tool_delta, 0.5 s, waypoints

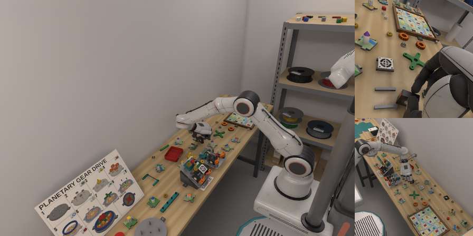R 92 969 1232, 1 98 20, 91 -9 41, 0, tips 25 51 154, 26 81 156, 9 62 99, -14 57 88, -30 56 79. Base. Camera 1004, -4 54 84, 100 8 0

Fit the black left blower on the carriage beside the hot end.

R503502480500500501500t501506498i501495498m500500492r499502492l500502494 B500500500
